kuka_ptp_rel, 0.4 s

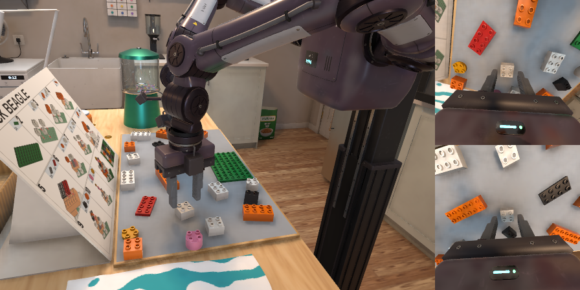R joints 111 10 -129 89 -56 21 -5, 510 -57 54, 0 0 -100, -14 -99 0, 44. L joints 108 31 -125 91 -64 14 77, 524 181 53, 0 -1 -100, -95 -31 0, 44. Torso joints 783. Base. Camera 614 698 410, -26 -87 -41, -96 27 5

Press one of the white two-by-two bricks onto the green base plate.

R: PTP_REL {A1 -4.49, A2 1.08, A3 1.50, A4 -1.40, A5 -0.77, A6 -3.93, A7 -1.40}
L: PTP_REL {A1 0.07, A2 0.06, A3 0.01, A4 0.08, A5 -0.03, A6 0.01, A7 0.01}
